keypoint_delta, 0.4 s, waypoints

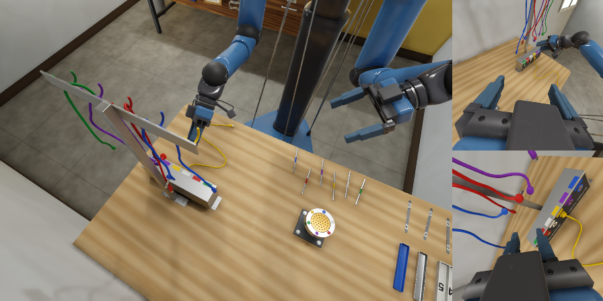R -128 596 357, -37 60 -71, -28 66 70, 36. L 269 436 323, -86 50 -8, -9 0 100, 94. Base. Camera 831, -3 87 49, 100 3 0

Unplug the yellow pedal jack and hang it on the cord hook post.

R476577516527530511485496508 L500500500 B500500500
